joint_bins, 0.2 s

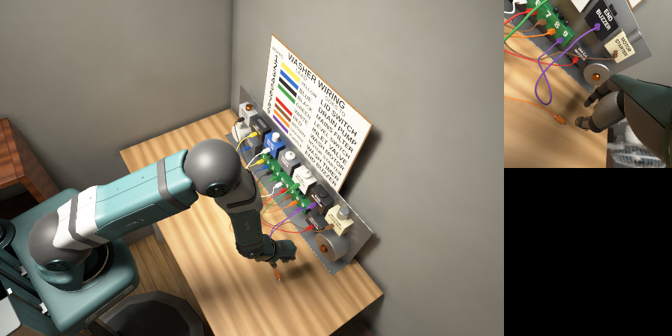R joints 30 54 117 -30 -13, 495 -245 116, -5 -13 -99, 94 -33 0, 15, tips 15 25 125, 15 68 126, 6 44 74. Torso joints 860. Base. Camera 110 -425 1134, 44 40 -80, 73 -68 7

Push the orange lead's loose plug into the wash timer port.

128 138 122 124 127 40 128 128 128 128 128 128 128 128 128 128 128 128 128
